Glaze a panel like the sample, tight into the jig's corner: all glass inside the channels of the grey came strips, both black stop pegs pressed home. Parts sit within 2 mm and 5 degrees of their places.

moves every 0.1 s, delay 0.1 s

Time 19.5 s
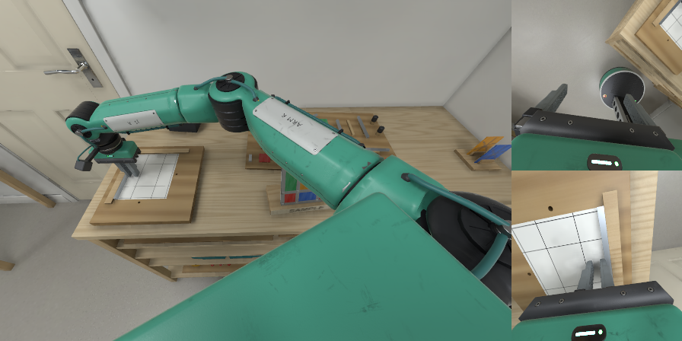C551 R397629348500600500400500496014e489558343 L372571258501600499588500547110e349545173 E472552

R507496500
R506491500
R504487499
R503487499
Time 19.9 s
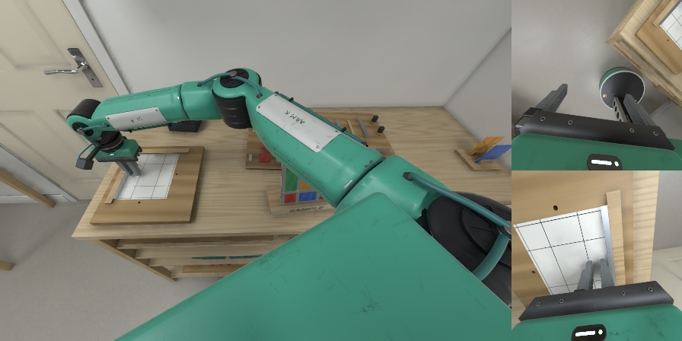C551 R399627348500600500400500496014e491557345 L372571257501600499588500547110e349545173 E472552

R503490500
R502495500
hold
hold
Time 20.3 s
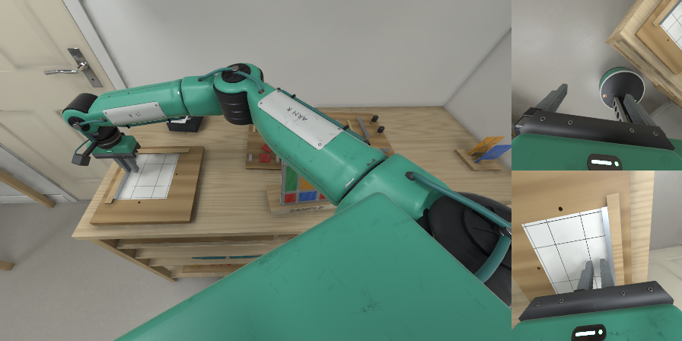C551 R399624348500600500400500496014e492555345 L372571257501600499588500547110e349545173 E472552

R511492501500506500520
R522484504500512500500
R535476507500514500500
R543473508500514500500
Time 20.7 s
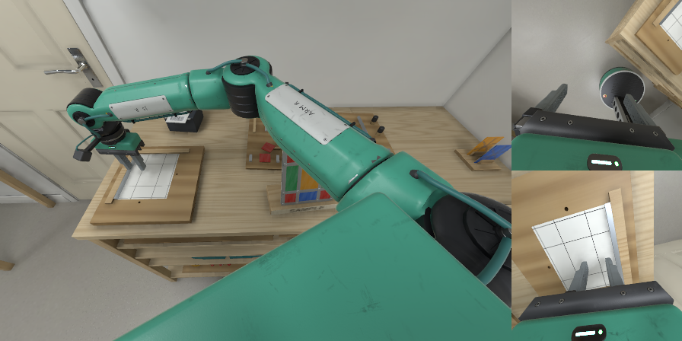C551 R407619350500600500400500510034e500551351 L372571258501600499588500547110e349545173 E472552

R550476510500514500500
R553484510500514500500e549483521
R556492510499514500500
R557497510499514500500
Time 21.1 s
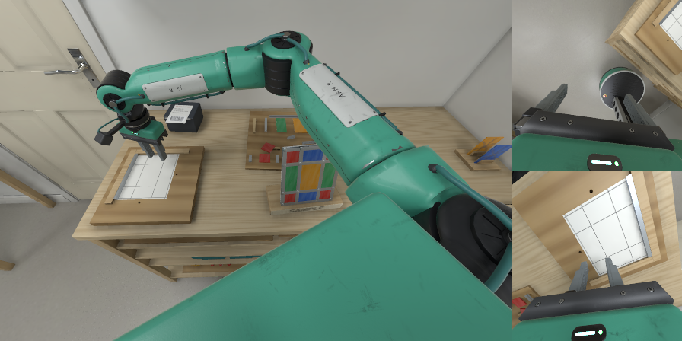C551 R425613353499600501404499527034e515546358 L372572257501600499588500547110e349546173 E472552

R557499511499514499500
R557499511500514499500
R556500511500514499500
R557500511499514500500
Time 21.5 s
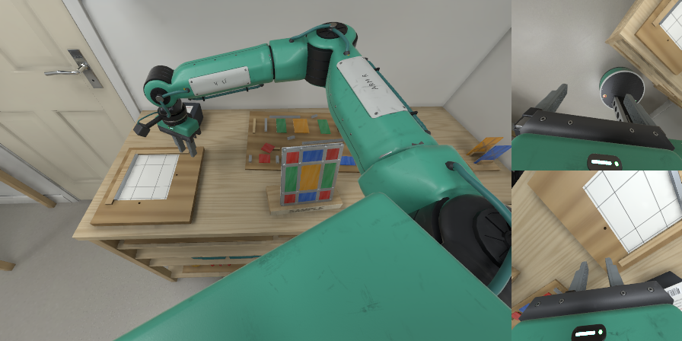C551 R448613358500600501411499546034e538543364 L372572257501600499588500547110e348546173 E472552

R557499511499514500500e554498501
R557499511500514500500e553495497
R556499510500514499500
R556500510499514499500
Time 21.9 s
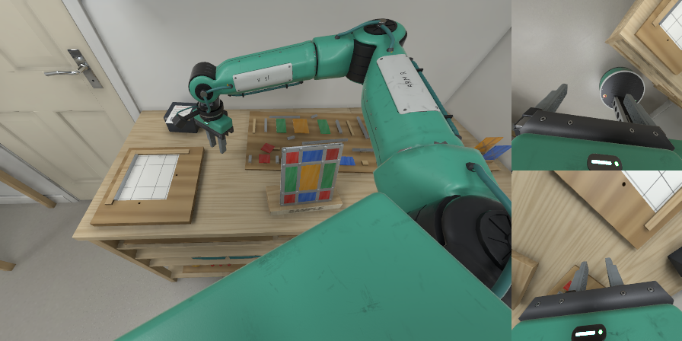C551 R471612363499600501423499563034e561542364 L372571257501600499588500547110e348545173 E472552

R556499511500514499500
R557500511500514500500
R557499511500514500500e550503483
R556499511500514500500e549502480
